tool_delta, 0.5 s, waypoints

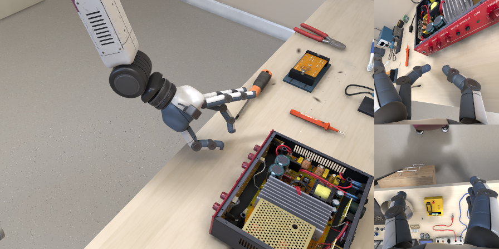R -328 480 157, 0 100 0, 57 0 82, 126, tips 0 -75 145, 23 74 147, 0 74 147, -23 74 147. L 108 569 535, 81 57 -12, -53 64 -55, 23, tips 0 21 145, 23 -103 129, 0 -20 146, -23 -103 129. Camera 630, 4 71 70, 100 -5 0

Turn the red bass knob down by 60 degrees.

R500500500500500500500 L500499510508542495501t500500500i500499499m500500500r500501500
